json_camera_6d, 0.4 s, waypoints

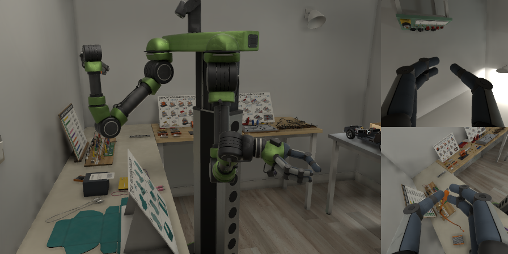R -458 -293 1600, 19 25 95, 91 32 -26, 6, tips 0 -9 145, 12 18 147, -12 10 145. L 317 117 816, 64 38 -67, 77 -37 52, 21, tips 0 20 145, 12 -18 146, -12 -19 146. Base. Camera 672, -1 -97 -24
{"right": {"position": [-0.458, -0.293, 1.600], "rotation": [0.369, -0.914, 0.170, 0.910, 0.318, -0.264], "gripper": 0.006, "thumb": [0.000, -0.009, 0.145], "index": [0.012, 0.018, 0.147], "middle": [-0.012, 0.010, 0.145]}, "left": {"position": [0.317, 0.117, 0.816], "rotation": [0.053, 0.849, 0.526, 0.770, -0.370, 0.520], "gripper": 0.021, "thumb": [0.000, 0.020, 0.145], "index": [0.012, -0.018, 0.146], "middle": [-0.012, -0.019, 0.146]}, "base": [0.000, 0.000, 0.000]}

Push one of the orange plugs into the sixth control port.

{"right": {"position": [-0.452, -0.202, 1.654], "rotation": [0.376, -0.916, 0.140, 0.901, 0.325, -0.288], "gripper": 0.000, "thumb": [0.000, 0.002, 0.141], "index": [0.012, 0.018, 0.147], "middle": [-0.012, -0.009, 0.135]}, "left": {"position": [0.317, 0.117, 0.816], "rotation": [0.052, 0.849, 0.527, 0.770, -0.370, 0.520], "gripper": 0.021, "thumb": [0.000, 0.020, 0.145], "index": [0.012, -0.018, 0.146], "middle": [-0.012, -0.019, 0.146]}, "base": [0.000, 0.000, 0.000]}
